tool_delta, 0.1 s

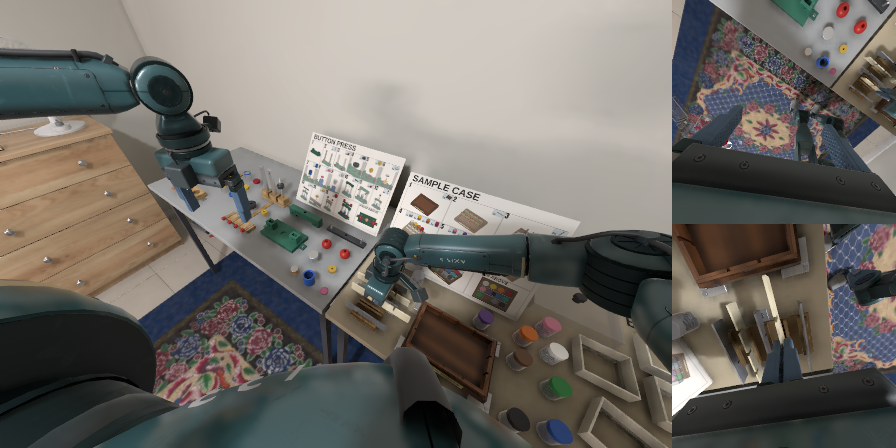R 115 546 298, 0 100 0, -58 0 -81, 2. L -230 276 341, 0 100 0, 96 0 -28, 110. Base. Head 16 43. Camera 1404, 0 68 73, 100 0 0

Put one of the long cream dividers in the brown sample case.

R549498492500500500498 L500500500 B500500500
